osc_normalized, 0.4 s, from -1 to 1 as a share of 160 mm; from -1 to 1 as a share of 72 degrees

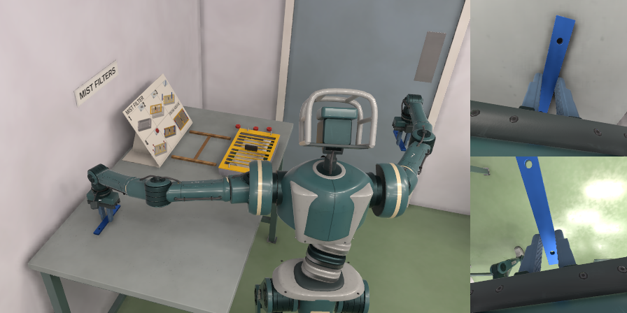R 600 -464 117, 0 0 -100, -7 -100 0, 21. L 173 783 13, -1 0 -100, 26 96 -1, 21. Base. Camera -1059 298 1171, 82 0 -57, 1 -100 2

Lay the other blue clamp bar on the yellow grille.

[0.000, 0.000, 0.000, 0.000, 0.000, 0.000, 0.77, 0.002, 0.001, 0.237, 0.000, 0.000, 0.000, 0.79, 0.000, 0.000, 0.000]
